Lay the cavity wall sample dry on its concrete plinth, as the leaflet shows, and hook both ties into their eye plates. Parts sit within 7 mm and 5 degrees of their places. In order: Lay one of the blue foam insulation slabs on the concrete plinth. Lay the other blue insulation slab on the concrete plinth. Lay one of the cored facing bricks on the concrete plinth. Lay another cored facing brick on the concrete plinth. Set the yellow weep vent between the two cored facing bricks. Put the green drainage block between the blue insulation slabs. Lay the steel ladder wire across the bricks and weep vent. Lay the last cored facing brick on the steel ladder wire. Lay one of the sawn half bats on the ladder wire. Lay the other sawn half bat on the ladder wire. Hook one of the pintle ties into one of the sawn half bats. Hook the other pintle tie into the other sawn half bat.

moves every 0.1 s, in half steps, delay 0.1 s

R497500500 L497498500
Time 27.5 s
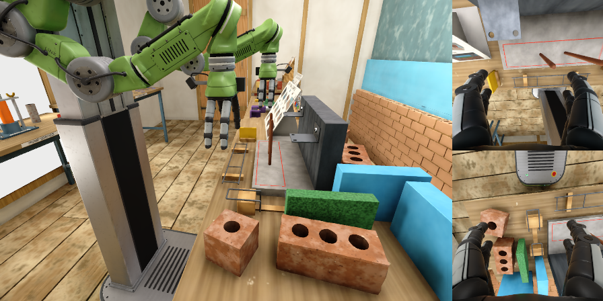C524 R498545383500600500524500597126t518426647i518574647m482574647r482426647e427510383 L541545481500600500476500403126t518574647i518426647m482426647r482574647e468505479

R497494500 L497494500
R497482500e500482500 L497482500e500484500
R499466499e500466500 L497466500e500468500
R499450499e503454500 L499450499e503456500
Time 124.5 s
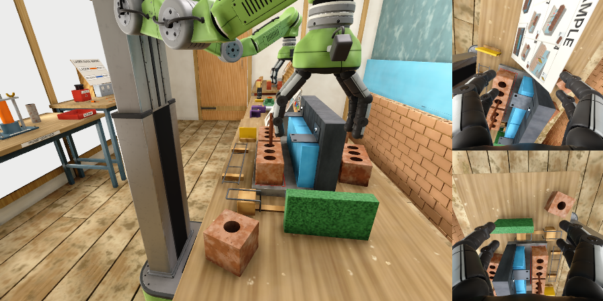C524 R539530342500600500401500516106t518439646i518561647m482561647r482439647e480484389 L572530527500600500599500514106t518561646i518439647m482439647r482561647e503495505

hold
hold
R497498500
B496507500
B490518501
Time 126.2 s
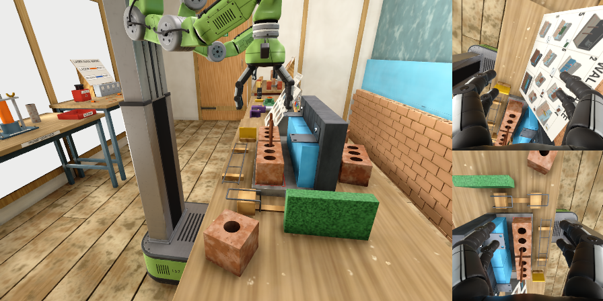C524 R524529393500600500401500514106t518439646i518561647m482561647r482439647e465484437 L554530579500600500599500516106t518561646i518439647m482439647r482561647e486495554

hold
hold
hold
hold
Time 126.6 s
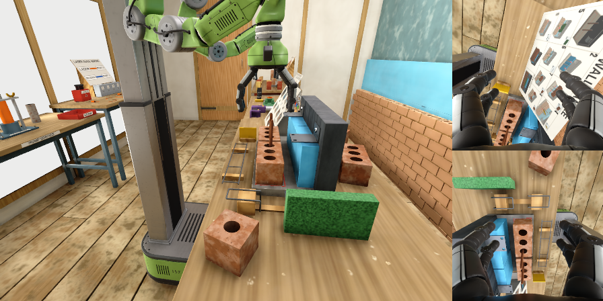C524 R525530392500600500401500514106t518439646i518561647m482561647r482439647e465484437 L555530577500600501599500516106t518561646i518439647m482439647r482561647e486495554

hold
hold
hold
L509498481501494499500t500497500i500501499m500501499r500498500
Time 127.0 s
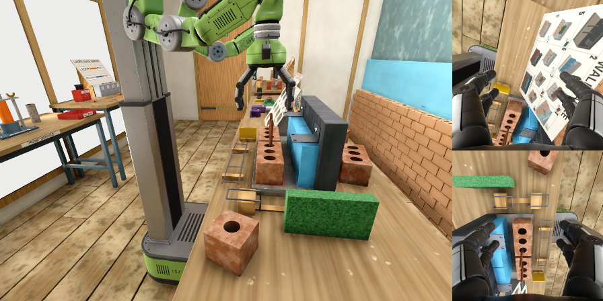C524 R525530393500600500401500514106t518439646i518561647m482561647r482439647e465484438 L554530578500600500599500516106t518561646i518439647m482439647r482561647e486495554

Re500502500 L520496467501488499500t500492500i500506499m500506499r500492500e508490491
L532496450504480498500t500488501i500511500m500511500r500488500
L538496437506476497500t500490500i500512500m500512500r500488500
L544498421504470496500t500494500i500513500m500513500r500488500
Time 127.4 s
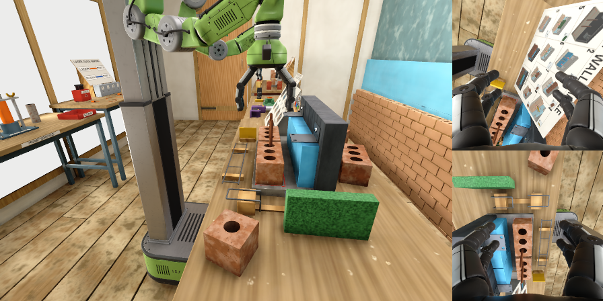C524 R525530392500600500401500514106t518439646i518561647m482561647r482439647e465484438 L560529570501600503596499526089t518552647i518447647m482447647r482552647e488494553

L545498409503466494500t500496500i500512500m500512500r500488500
L535500405503466494500t500496500i500512500m500512500r500488500
L523502407501468493500t500494500i500512500m500512500r500488500
L505506418498470493500t500492500i500512500m500512500r500488500
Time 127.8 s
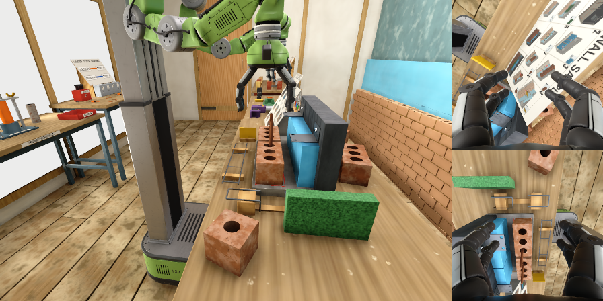C524 R525530392500600500401500514106t518439646i518561647m482561647r482439647e465485438 L569529551503600506587495548069t518546647i518461647m482461647r482539647e493492548

L487514431497472494500t500491500i500512500m500512500r500488500
L469522445495474493500t500488500i500512500m500512500r500488500
L457528455495474493500t500488500i500510500m500510500r500493500
L440540465497472494500t500488500i500505500m500505500r500495500
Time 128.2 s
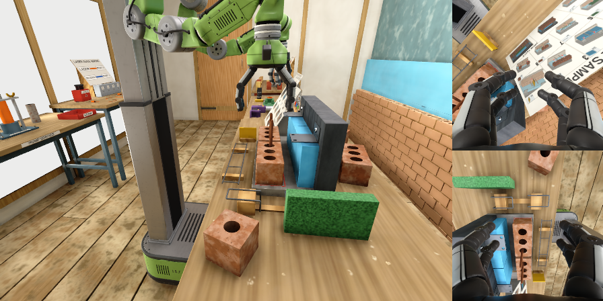C524 R525530392500600500401500514106t518439646i518561647m482561647r482439647e465485438 L566533537506600506575491565043t518533647i518475647m482475647r482525647e490493544

L425552472498468493500t500491500i500501500m500501500r500499500
L414560481497468492500t500494498i500510497m500510497r500488497
L409562490494468489500t500498500i500502500m500502500r500498500
L408564494492468488500t500498499i500503499m500503499r500497499
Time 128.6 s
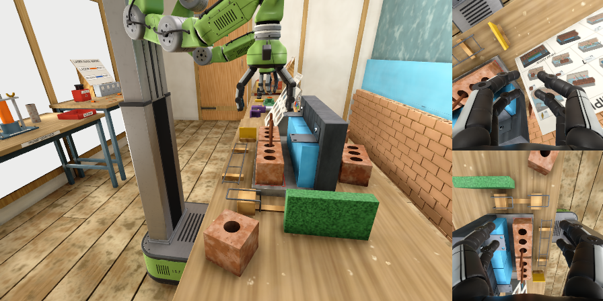C524 R525530392500600500401500514106t518439646i518561647m482561647r482439647e465485438 L550544531511599506558489581025t518522646i518482646m482482646r482518646e473498545

Re500502500 L406566496490468488500t500490498i500510497m500510497r500490497e386504536
L408566497488470486500t500499501i500498501m500498501r500502501e387504541
Re499496501 L409566499487472485500t500499500i500501500m500501500r500498500e388518549
Re499490501 L412568498485472484500t500503501i500493502m500493502r500507502e394522554
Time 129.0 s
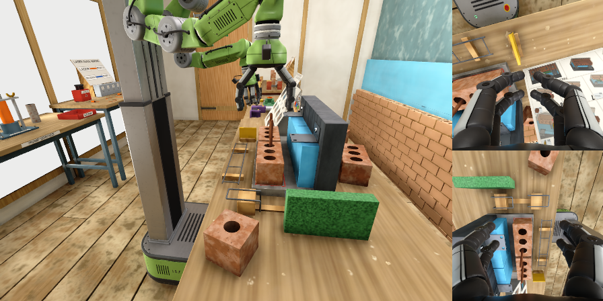C524 R525530392500600500401500514106t518439646i518561647m482561647r482439647e465485437 L531558530520598503536490593016t518518646i518486645m482486645r482514645e449501552

Re497492503 L416568497484474482500t500501501e402510563
Re497500503 L431566499484480485500t500501501i500496501m500496501e424502560
Re500500500 L446560500487486488500e449500551
L465552500491490492500e475502534
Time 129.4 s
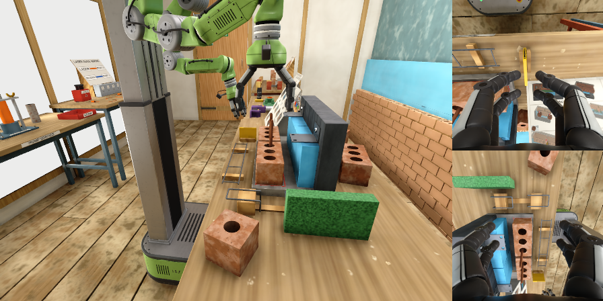C524 R525530392500600500401500514106t518439646i518561647m482561647r482439647e465484438 L516572529531595497519497598024t518520647i518481646m482481646r482519646e429504565

Re500502500 L480542501e490508520
L492524500497498500500
L497508497
hold
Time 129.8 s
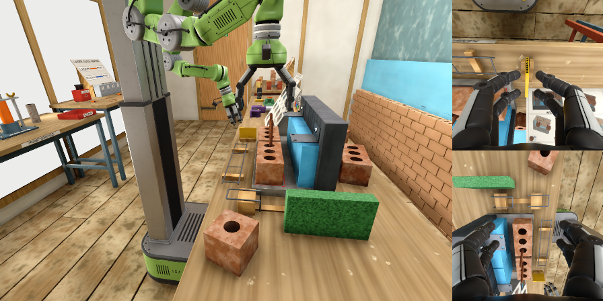C524 R525530392500600500401500514106t518439646i518561647m482561647r482439647e465484438 L512579529534594495515500599024t518520647i518480646m482480646r482519646e425505570

hold
hold
L500512500
L501526499
L501534499
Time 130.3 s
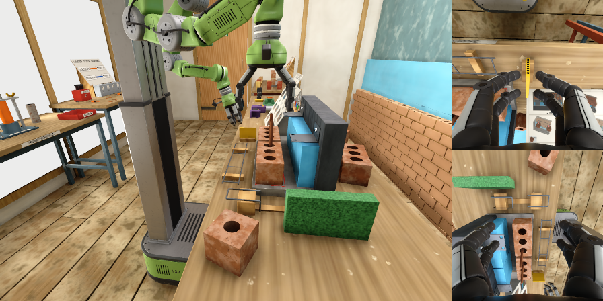C524 R525530392500600500401500514106t518439646i518561647m482561647r482439647e465484438 L512581529534594495516500599024t518520647i518480646m482480646r482519646e426506569

L501534499
L500536500
L499534501
L499526501
